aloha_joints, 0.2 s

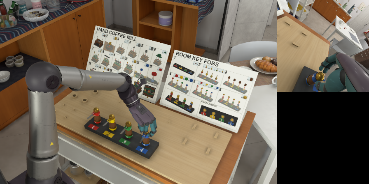R joints -24 20 -21 101 -33 65 106, 498 -61 946, -1 0 -100, 6 -100 0, 29, tips 15 25 124, 24 69 126, 6 69 125, -10 39 62, -22 40 57. Torso joints 585. Base. Camera -104 -610 1783, 56 55 -61, 69 -72 -1
[-0.413, 0.356, -0.362, 1.759, -0.577, 1.133, 1.855, 0.30, 0.015, 0.025, 0.124, 0.024, 0.069, 0.126, 0.006, 0.069, 0.125, -0.010, 0.039, 0.062, -0.022, 0.040, 0.057, 0.585, 0.000, 0.000, 0.000]

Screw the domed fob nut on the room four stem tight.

[-0.335, 0.177, -0.318, 1.975, -0.705, 0.705, 1.390, 0.30, 0.015, 0.025, 0.124, 0.024, 0.069, 0.126, 0.006, 0.069, 0.126, -0.009, 0.039, 0.064, -0.021, 0.040, 0.058, 0.585, 0.000, 0.000, 0.000]
